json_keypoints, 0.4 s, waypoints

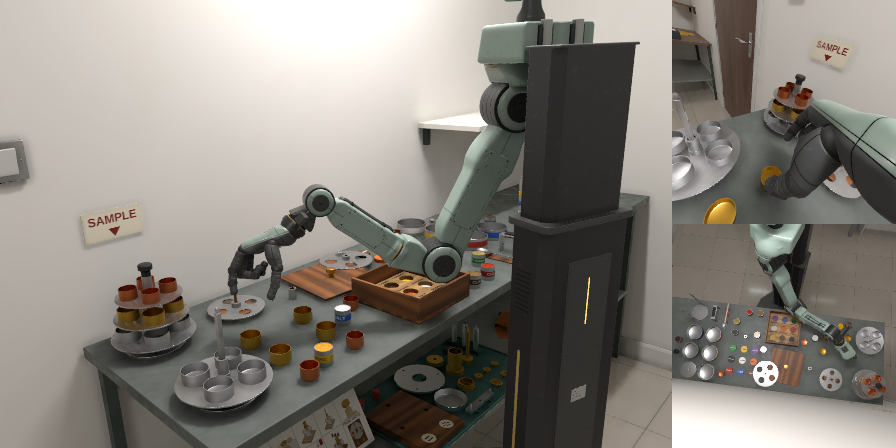R 233 620 143, -25 31 -92, 61 78 10, 46, tips 19 11 149, 19 101 150, 8 52 89, -14 48 79. Camera -949 967 657, 86 -42 -28, -44 -89 -4
{"arm": {"points": [263.1, 582.7, 253.3, 212.3, 594.2, 140.2, 253.0, 646.2, 146.7], "thumb": [19.2, 11.2, 148.8], "index": [19.5, 101.1, 150.0], "middle": [8.2, 52.1, 89.0], "ring": [-13.6, 48.1, 79.2]}}

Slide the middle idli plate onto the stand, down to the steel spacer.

{"arm": {"points": [370.5, 483.5, 273.3, 318.3, 491.5, 160.5, 358.7, 543.8, 165.0], "thumb": [19.1, 11.4, 148.8], "index": [19.5, 100.9, 150.0], "middle": [8.2, 52.2, 89.1], "ring": [-13.6, 48.1, 78.6]}}
